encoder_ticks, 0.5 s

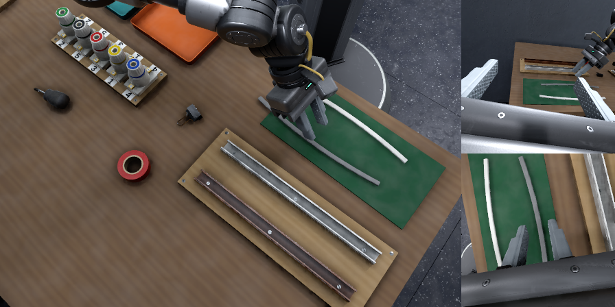R joints 57 72 -74 136 -55 -30 -74, 422 -319 77, 44 27 -86, 53 -85 0, 29. L joints 20 27 -20 128 -48 -13 -128, 473 43 227, 42 -91 -7, -91 -41 -8, 110. Torso joints 728. Camera 679 -540 715, -37 8 -93, 30 95 -4
2700,2870,1208,3590,1424,1706,1208,29,2280,2356,1818,3505,1504,1899,595,110,728

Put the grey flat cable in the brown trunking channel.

2710,2843,1196,3573,1400,1703,1226,29,2279,2356,1818,3504,1504,1900,595,110,728
